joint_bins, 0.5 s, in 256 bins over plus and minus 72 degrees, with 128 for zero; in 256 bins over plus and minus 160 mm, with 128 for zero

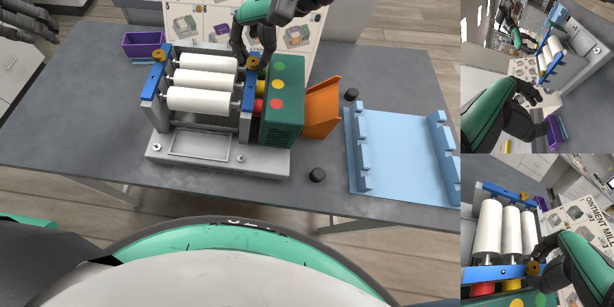R joints 99 38 -92 111 82 -53 16, 453 24 1001, 1 0 -100, 50 86 1, 28, tips 14 23 125, 24 67 125, 6 65 125, -10 43 56, -22 42 51. L joints 80 111 -72 112 142 -61 -100, 390 403 1062, 49 -7 -87, -13 98 -15, 37, tips 15 -21 124, 23 -73 126, 6 -73 125, -10 -40 66, -22 -39 60. Torso joints 267. Base. Head 9 60. Camera 106 10 1298, 41 8 -91, 15 -99 -2

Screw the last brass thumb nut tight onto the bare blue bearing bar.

127 125 129 122 139 129 109 128 128 122 127 128 135 128 128 135 128 128 126 134 129 126 131 128 128 128 128 128 128 128 99 128 128 128 128 128 128 128 128 128 128 128 128 128 128 128 128 128 128 128 128 128
